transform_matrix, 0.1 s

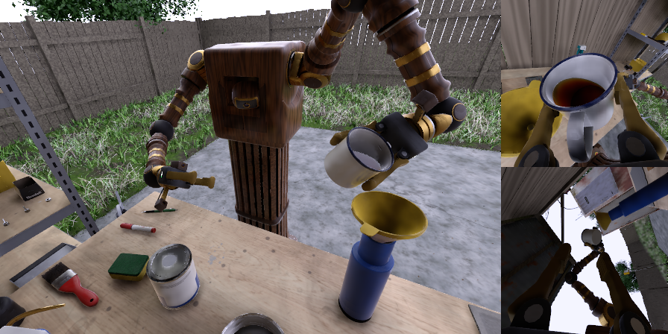R 521 90 276, 10 96 26, -73 25 -64, 45. L 466 422 376, 74 -63 -23, -42 -71 57, 84. Camera 867 434 590, -74 -43 -52, -47 88 -6
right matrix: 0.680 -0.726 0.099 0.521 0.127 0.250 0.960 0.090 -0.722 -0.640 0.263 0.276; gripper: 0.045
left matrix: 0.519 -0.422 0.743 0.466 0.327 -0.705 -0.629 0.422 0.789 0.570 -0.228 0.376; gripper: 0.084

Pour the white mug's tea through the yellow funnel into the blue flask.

right matrix: 0.681 -0.725 0.098 0.521 0.128 0.250 0.960 0.090 -0.721 -0.641 0.263 0.276
left gripper: 0.060
